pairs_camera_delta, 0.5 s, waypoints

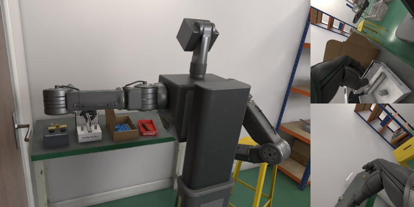R 281 137 1343, -64 -36 68, 77 -20 61, 81, tips 13 -10 103, 18 89 104, 3 90 105, -11 90 102, -24 88 86. L -356 78 1218, -24 71 66, -91 7 -40, 8, tips 12 -29 104, 20 -50 105, 6 -50 105, -8 -34 48, -18 -34 44. Base. Camera 653, 8 -94 -34

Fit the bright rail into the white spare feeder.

R: position x=+0 y=+0 z=+0 rotation rx=-0.1 ry=-0.1 rz=+0.1 index index_x=+0 index_y=+0 index_z=+0 ring ring_x=+0 ring_y=+0 ring_z=+0 | L: position x=-4 y=+8 z=+20 rotation rx=+3.2 ry=-0.1 rz=+1.2 grip=-8 thumb thumb_x=+1 thumb_y=-11 thumb_z=-4 index index_x=-1 index_y=+5 index_z=-2 middle middle_x=-1 middle_y=+6 middle_z=-2 ring ring_x=+0 ring_y=+0 ring_z=+0 little little_x=+0 little_y=+0 little_z=+0 | base forward=+0 left=+0 turn_left=+0.0
